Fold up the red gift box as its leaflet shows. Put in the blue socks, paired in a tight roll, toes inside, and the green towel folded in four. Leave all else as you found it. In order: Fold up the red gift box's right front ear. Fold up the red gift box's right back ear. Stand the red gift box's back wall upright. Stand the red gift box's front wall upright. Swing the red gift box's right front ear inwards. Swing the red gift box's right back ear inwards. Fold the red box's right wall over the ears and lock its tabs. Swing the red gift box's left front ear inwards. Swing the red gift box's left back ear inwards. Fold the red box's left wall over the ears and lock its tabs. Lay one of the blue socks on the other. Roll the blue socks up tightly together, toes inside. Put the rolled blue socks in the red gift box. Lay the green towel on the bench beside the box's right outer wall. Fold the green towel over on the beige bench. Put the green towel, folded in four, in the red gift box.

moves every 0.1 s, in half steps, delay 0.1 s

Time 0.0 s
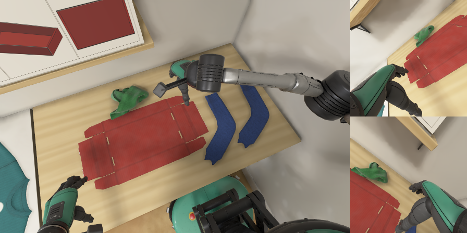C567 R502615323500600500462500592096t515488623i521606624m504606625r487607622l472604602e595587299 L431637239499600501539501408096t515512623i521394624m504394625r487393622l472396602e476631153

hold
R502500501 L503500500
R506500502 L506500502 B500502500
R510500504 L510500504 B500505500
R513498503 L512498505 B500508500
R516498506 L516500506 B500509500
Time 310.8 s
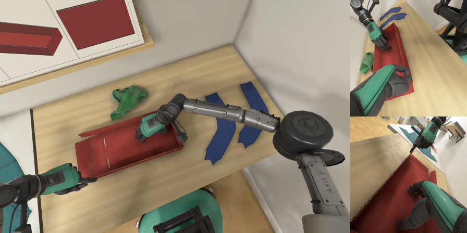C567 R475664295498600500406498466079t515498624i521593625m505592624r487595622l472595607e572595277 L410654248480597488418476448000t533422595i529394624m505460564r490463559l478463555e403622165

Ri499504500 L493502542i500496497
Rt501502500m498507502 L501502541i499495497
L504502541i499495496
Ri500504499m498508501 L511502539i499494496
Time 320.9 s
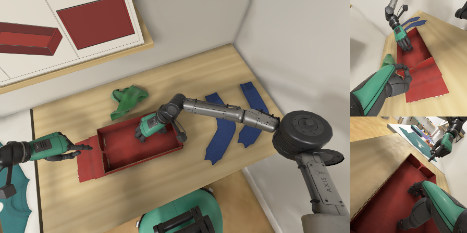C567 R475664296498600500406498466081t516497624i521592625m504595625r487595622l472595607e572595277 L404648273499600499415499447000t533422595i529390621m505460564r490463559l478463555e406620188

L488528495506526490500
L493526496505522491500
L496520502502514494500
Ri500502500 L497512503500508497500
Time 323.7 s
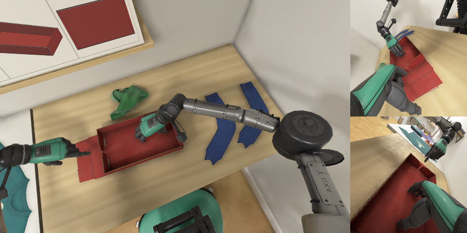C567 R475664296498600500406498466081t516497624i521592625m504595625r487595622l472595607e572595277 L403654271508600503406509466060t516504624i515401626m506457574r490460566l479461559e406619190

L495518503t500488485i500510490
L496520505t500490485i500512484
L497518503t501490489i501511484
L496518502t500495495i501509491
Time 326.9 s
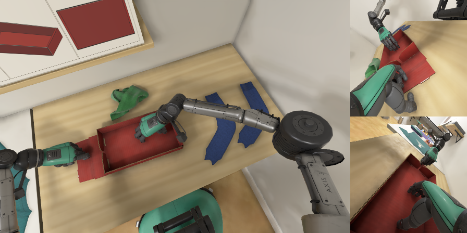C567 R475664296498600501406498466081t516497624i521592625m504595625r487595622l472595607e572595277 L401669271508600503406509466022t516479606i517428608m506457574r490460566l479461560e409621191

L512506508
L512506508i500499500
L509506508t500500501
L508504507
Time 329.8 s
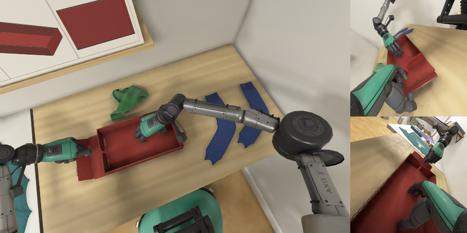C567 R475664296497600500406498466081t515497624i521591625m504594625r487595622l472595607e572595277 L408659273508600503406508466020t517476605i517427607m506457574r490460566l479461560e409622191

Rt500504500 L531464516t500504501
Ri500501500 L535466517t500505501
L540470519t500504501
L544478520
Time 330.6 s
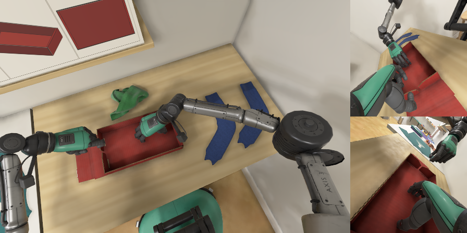C567 R475664296497600500406498466081t516497624i521592625m504595625r487595622l472595607e572595277 L425647279508600503406508466021t517478606i517427607m506457574r490460566l479461560e412622195

L544504520
L540510519
L537514516
L532518515
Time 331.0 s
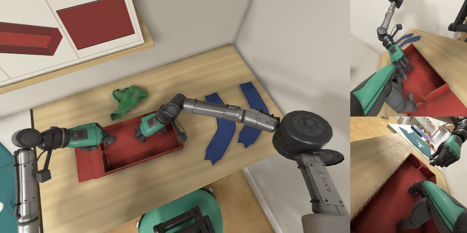C567 R475664296498600500406498466081t516497624i521592625m504595625r487595622l472595607e572595277 L434647282508600503406508466022t517479606i517427607m506457574r490460566l479461560e415623198

L524516513
hold
hold
hold
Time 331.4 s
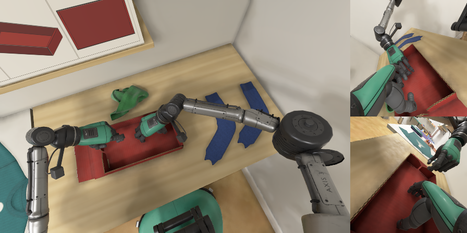C567 R475664296498600500406498466081t516497624i521592625m504595625r487595622l472595607e572595277 L439649284508600503406508466022t517479606i517427607m506457574r490460566l479461560e417625199

L483504498
L466504494
L447506488
L438506483500500500500
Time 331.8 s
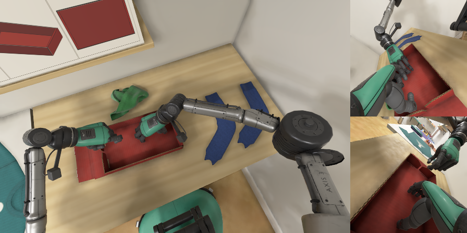C567 R475664296498600501406498466081t516497624i521592625m504595625r487595622l472595607e572595277 L436649283508600503406508466022t517479606i517427607m506457574r490460566l479461560e416624198

L432506480
L432506480
L432510483
L432518483
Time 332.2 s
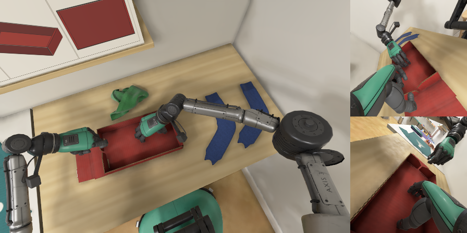C567 R475664296498600501406498466081t516497624i521592625m504595625r487595622l472595607e572595277 L423650278508600503406509466022t517479606i517427607m506457574r490460566l479461560e412623194

L432526483
L434532482
L441538483
L447544485
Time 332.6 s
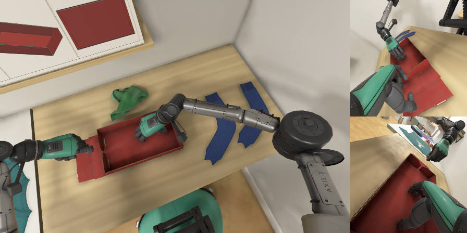C567 R475664296498600501406498466081t516497624i521592625m504595625r487595622l472595607e572595277 L410654274508600503406509466022t517479606i517427607m506457574r490460566l479461560e409621191

L457554489
L466560494
L483554498
L497540503
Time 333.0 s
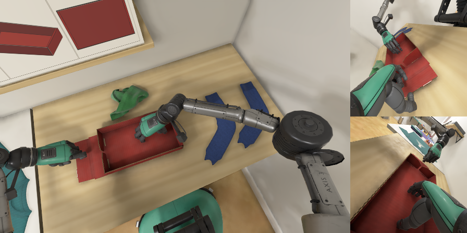C567 R475664296498600501406498466081t516497624i521592625m504595625r487595622l472595607e572595277 L401664270508600503406509466022t517479606i517427607m506457574r490460566l479461560e408621190

L509524508
L515512510
L518506510
L516504509i500500501
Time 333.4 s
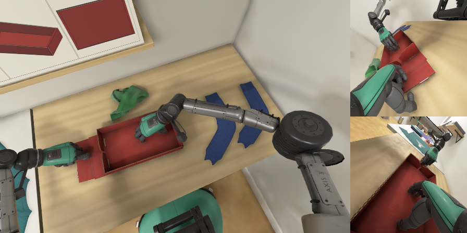C567 R475664296498600501406498466081t516497624i521592625m504595625r487595622l472595607e572595277 L402669271508600503406509466022t517479606i517428607m506457574r490460566l479461560e409622191

L513504509
L509502508
L508496507
L508488507
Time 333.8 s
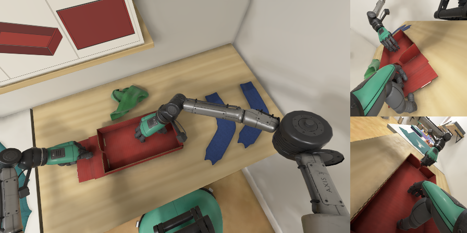C567 R475664296498600500406498466081t516497624i521592625m504595625r487595622l472595607e572595277 L404669272508600503406508466023t517480607i517428608m506457574r490460566l479461560e410622191

L508482507t500498499
L509478508
L511474509t500497499
L512470511
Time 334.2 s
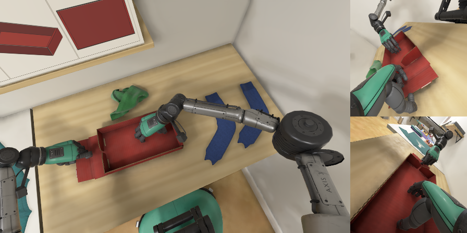C567 R475664296497600500406498466081t516497624i521591625m504595625r487595622l472595607e572595277 L405665272508600503406508466023t517480607i517428608m506457574r490460566l479461560e409622190

L515470510
L518470510t500496499
L521470513
L521472513
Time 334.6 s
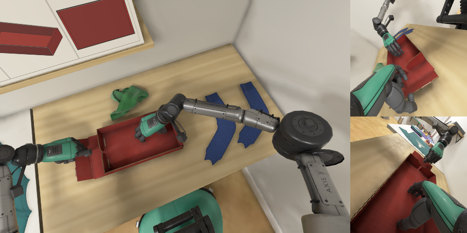C567 R475664296497600500406498466081t516497624i521591625m504595625r487595622l472595607e572595277 L408659273508600503406508466023t517480607i517428608m506457574r490460566l479461560e409622191

L515482510
Lt499496499
hold
Lt500496499
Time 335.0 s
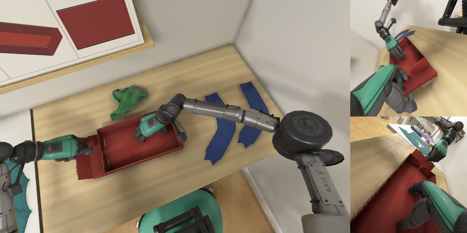C567 R475664296497600500406498466081t516497624i521592625m504595625r487595622l472595607e572595277 L410654274508600503406508466022t517480606i517428608m506457574r490460566l479461560e409621191

L503502505
L511498509t500496499
L516494512
L525490514
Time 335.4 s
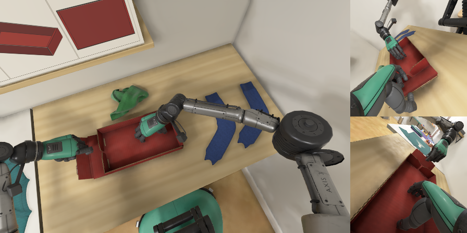C567 R475664296497600500406498466081t516497624i521591625m504595625r487595622l472595607e572595277 L411654274508600503406508466022t517479606i517428608m506457574r490460566l479461560e409622191

L531486516
L535486517
L537486519
L538488520
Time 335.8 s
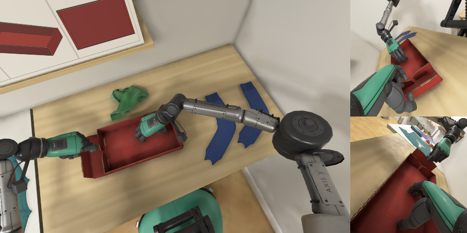C567 R475664296497600500406498466081t516497624i521592625m504595625r487595622l472595607e572595277 L416651276508600503406508466021t516478606i517428608m506457574r490460566l479461560e410622193

L540490519
L541494520
L541500520
L538504520
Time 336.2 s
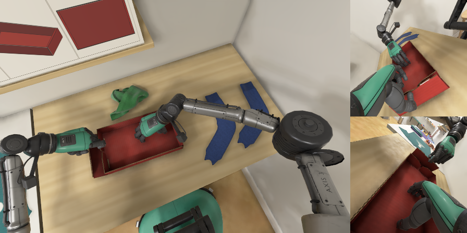C567 R475664296497600500406498466081t516497624i521592625m504595625r487595622l472595607e572595277 L424649279508600503406508466021t516478606i517428608m506457574r490460566l479461560e412623195

L535508517t500498501
L531510516t499499501
L528512514
L524512513
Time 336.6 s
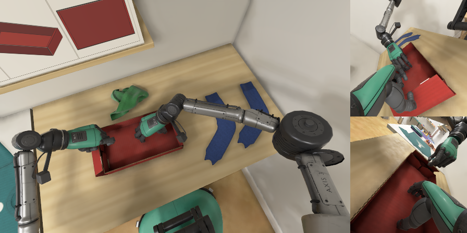C567 R475664296497600501406498466081t516497624i521592625m504595625r487595622l472595607e572595277 L432649281508600503406508466020t517477606i517428608m506457574r490460566l479461560e415624197

L516512512t500500501
L508510509t500501501
hold
L499506504t500502501
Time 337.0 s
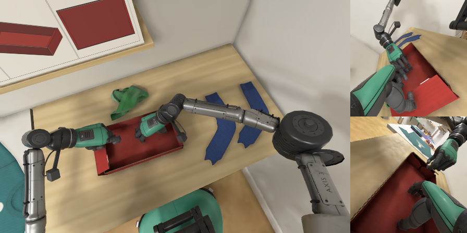C567 R475664296497600501406498466081t516497624i521592625m504595625r487595622l472595607e572595277 L436651283508600503406508466019t517477606i517428608m506457574r490460566l479461560e417625198

hold
L497502503
L492488503t500502500
L484474500
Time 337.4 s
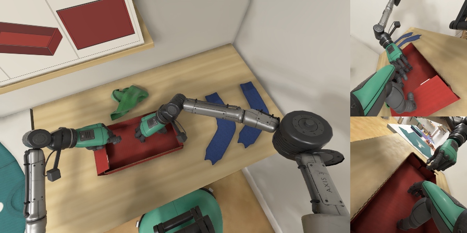C567 R475664296498600501406498466081t516497624i521592625m504595625r487595622l472595607e572595277 L436651283508600503406508466021t516478607i517428608m506457574r490460566l479461560e417625198

L470468495
L455472490
L440478487
L431484482
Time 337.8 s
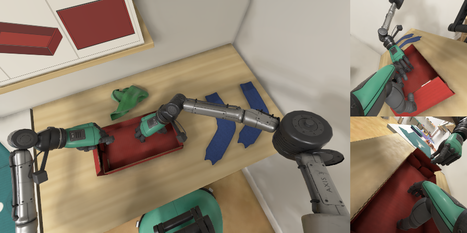C567 R475664296498600500406498466081t516497624i521592625m504595625r487595622l472595607e572595277 L430644281508600503406508466023t516480607i517428608m506457574r490460566l479461560e414623197

L426490478501500496500t500499500
L426496478502500491500
L426500475503500484500
L427502474506500478500
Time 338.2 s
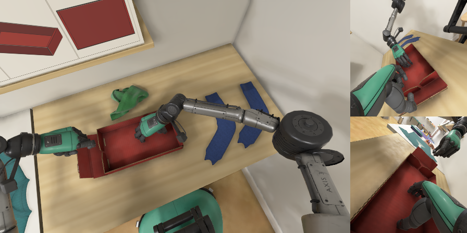C567 R475664296498600501406498466081t516497624i521592625m504595625r487595622l472595607e572595277 L417641276511599505407512466022t516479607i517428608m506457574r490460566l479461560e409620194

L430504471507500477500
L434504469507500477500e479486482
L447504475504500480500e478482483
L461504484502500486500e482484490
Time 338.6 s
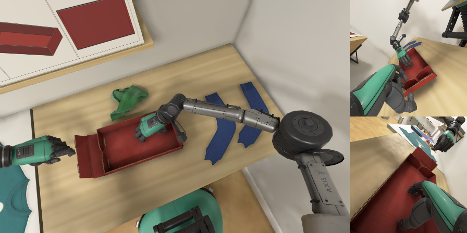C567 R475664296498600500406498466081t516497624i521592625m504595625r487595622l472595607e572595277 L403641269526596510410528468022t516479607i517428608m506457574r490460566l479461560e405618190

Re494504500 L478504494501500493500
hold
hold
hold
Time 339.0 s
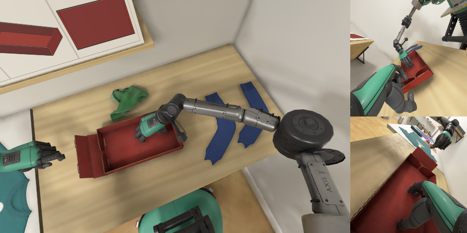C567 R475664296498600500406498466081t516497624i521592625m504595625r487595622l472595607e572594278 L398641266532594512412534468022t516479607i517428608m506457574r490460566l479461560e403616188

Lt500500501i500499502m500500501
Lt501505508i499492510m499499512r500501505l500501501
Lt501516516i501480517m498488533r499499525l501503513
Lt501527515i502474513m498460546r496473550l499491537
Lt499527507i504480505m499441536r497442548l494458546
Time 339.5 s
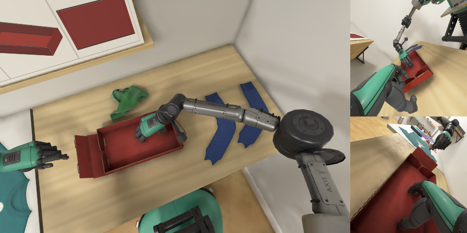C567 R475664296498600500406498466081t516497624i521592625m504595625r487595622l472595607e571594278 L399641266532594512412534468043t518489620i516412623m505452599r490461583l480464568e403616188

Lt499516501i504491500m500458517r499442528l491438529
Lt498506499i503495499m500477501r500459505l494449506
Lt498503499i501496499m500490499l499475494
Lt499502500m500492500r500492498l501489495
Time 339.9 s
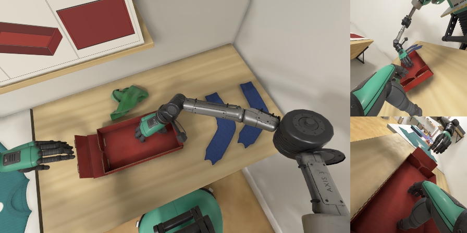C567 R475664296498600500406498466081t516497624i521592625m504595625r487595622l472595607e572594278 L399641266532594512412534468096t516510623i521396624m504400625r487398623l471403606e403616188

Lr500497499
hold
hold
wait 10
L495506503500500497500t500492502i500509502m500504500r500504500l500504502
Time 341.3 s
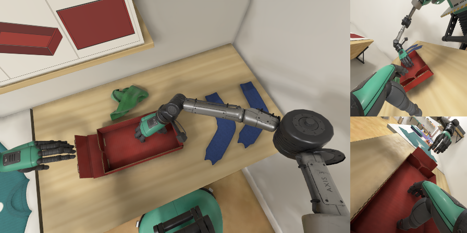C567 R475664296498600500406498466081t516497624i521592625m504595625r487595622l472595607e572594278 L399641266532594512412534468096t515512623i521394624m504393625r487393622l473397603e403616188

L492510501t500486502i500514502m500510500r500510500l500508504
L489516501502500494500t500485501i500515501m500512500r500512500l500511505
L487520499502500494500t500489500i500511500m500512500r500512500l500512503
L489522501502500491500t500492500i500510500m500512500r500512500l500512502
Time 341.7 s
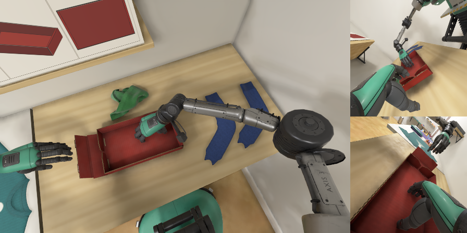C567 R475664296498600500406498466081t516497624i521592625m504595625r487595622l472595607e571594278 L397643266535593513413537469076t515498625i521410626m504404625r487404622l473408608e403616188

L493522502501500493500t500489500i500511500m500512500r500512500l500505500
L496522505500500494500t500490500i500504500m500512500r500512500l499504500
L499522504500500497500t500498500i500504500m500505500r500505500
L499520504500500497500t500498500i500503500m500505500r500504500l500503500
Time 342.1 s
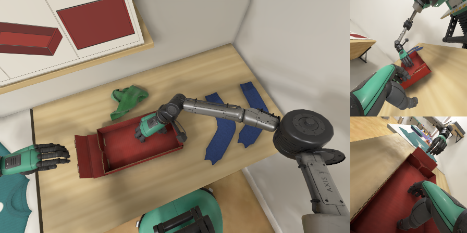C567 R475664296498600500406498466081t516497624i521592625m504595625r487595622l472595607e572594278 L396646265539591514414541469052t515486625i521419626m504419626r487419622l472418609e404616189

L500522506500500497500i500502500m500501500
L503522505501500496500t501485498i500507499m500505499
L506522508t500498500i500501500m500501500
L508522507500500497500i500499500
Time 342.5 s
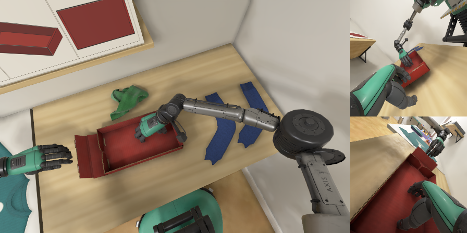C567 R475664296498600500406498466081t516497624i521592625m504595625r487595622l472595607e572594278 L397650266541590515415544470041t516479624i521425625m504423625r487422622l473420609e405617190

L509522508500500497500t499506500
L508518509
L509512511501500498500
L516504512500500497500
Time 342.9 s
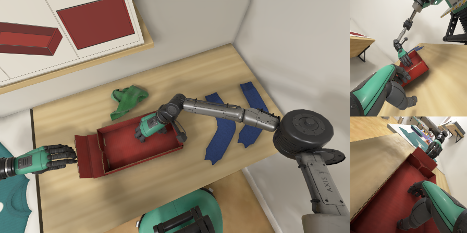C567 R475664296498600500406498466081t516497624i521592625m504595625r487595622l472595607e571594278 L399654267542589515416545470047t515484624i521422625m504422625r487422622l473420609e406618190

L526498512501500496500
L532490515501500496500
L535484517501500496500
L538482520502500494500
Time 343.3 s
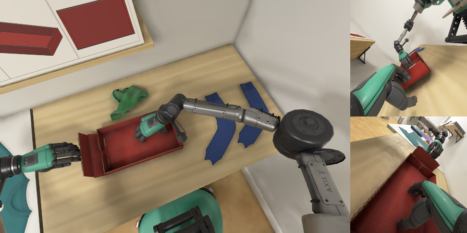C567 R475664296498600500406498466081t516497624i521592625m504595625r487595622l472595607e571594278 L405652269544588516417547470047t515484624i521422625m504423625r487422622l473420609e407621190

L541486520501500493500
L542492518501500493500
L544498520502500491500
L544506520504500490500m499498500
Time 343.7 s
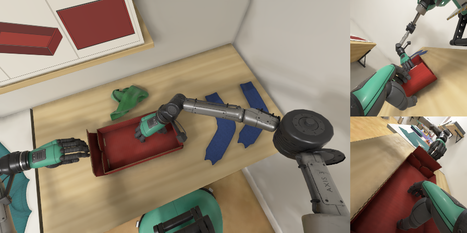C567 R475664296498600500406498466081t516497624i521592625m504595625r487595622l472595607e572594278 L413649272548586518419551471047t515484624i521422625m504423625r487422622l473420609e410624189

L544510520504500490500m500499500
L541516520501500493500
L540518519500500494500
L535522517
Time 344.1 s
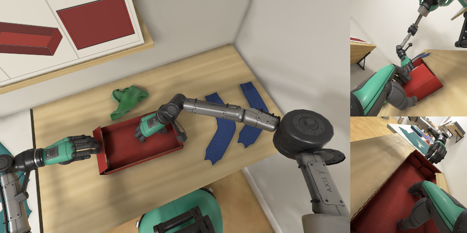C567 R475664296498600500406498466081t516497624i521592625m504595625r487595622l472595607e572594278 L422650275553583519422556472047t515484624i521423625m504422625r487422622l473420609e414627190

L529524515
L524524513498500506500m500501500
L518520510496500510500
L509514508
